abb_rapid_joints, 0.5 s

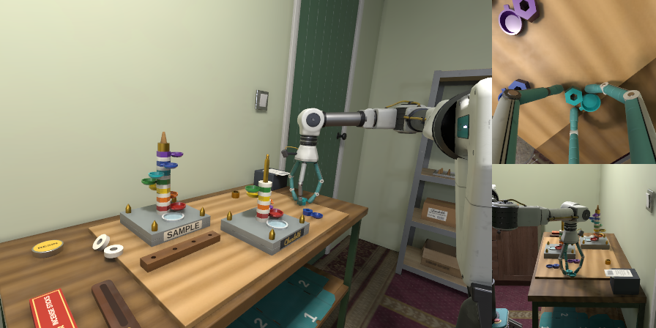R joints 115 75 -109 110 -87 85 -68, 468 -345 27, 0 0 -100, 20 -98 0, 45, tips 0 -29 200, 25 15 200, -25 15 200. Torso joints 237. Base. Camera 153 497 310, 55 -81 -18, -82 -57 7
MoveAbsJ [114.8,75.1,-109.4,109.7,-87.5,85.4,-67.6], vmax, fine, tool0;
g_MoveTo 45.3;
Set_thumb [0.0,-28.9,199.6];
Set_index [25.2,14.7,199.8];
Set_middle [-25.2,14.5,199.8];
Set_torso [236.6];
Set_base [0.0,0.0,0.0];

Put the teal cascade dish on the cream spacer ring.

MoveAbsJ [114.7,75.0,-109.4,109.6,-87.6,85.2,-67.6], vmax, fine, tool0;
g_MoveTo 35.3;
Set_thumb [0.0,-22.9,199.6];
Set_index [18.9,11.1,198.9];
Set_middle [-19.0,11.0,198.8];
Set_base [0.0,-0.1,0.0];
